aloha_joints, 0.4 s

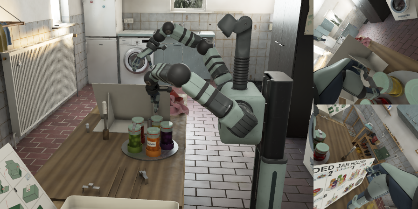R joints 153 44 48 69 71 -40 -88, 525 -351 341, 0 0 -100, 90 43 0, 81, tips 13 -10 103, 18 89 104, 3 90 105, -11 90 102. L joints 129 6 67 89 26 -34 -70, 431 -131 193, 0 0 -100, 0 100 0, 39, tips 12 -5 105, 13 -76 106, 5 -38 53, -9 -36 47. Torso joints 636. Base. Camera 277 1408 720, 9 -95 -31, -100 -10 0
[2.244, 0.100, 1.174, 1.559, 0.450, -0.599, -1.217, 0.49, 0.012, -0.005, 0.105, 0.013, -0.076, 0.106, 0.005, -0.038, 0.053, -0.009, -0.036, 0.047, 2.676, 0.771, 0.836, 1.197, 1.244, -0.702, -1.529, 1.00, 0.013, -0.010, 0.103, 0.018, 0.089, 0.104, 0.003, 0.090, 0.105, -0.011, 0.090, 0.102, 0.636, 0.000, 0.000, 0.000]

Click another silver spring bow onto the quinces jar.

[2.237, 0.095, 1.166, 1.565, 0.446, -0.580, -1.221, 0.31, 0.015, -0.037, 0.099, 0.015, -0.043, 0.101, 0.005, -0.038, 0.053, -0.009, -0.036, 0.047, 2.676, 0.772, 0.835, 1.197, 1.245, -0.703, -1.530, 1.00, 0.013, -0.010, 0.103, 0.018, 0.089, 0.104, 0.003, 0.090, 0.105, -0.011, 0.090, 0.102, 0.636, 0.000, 0.000, 0.000]
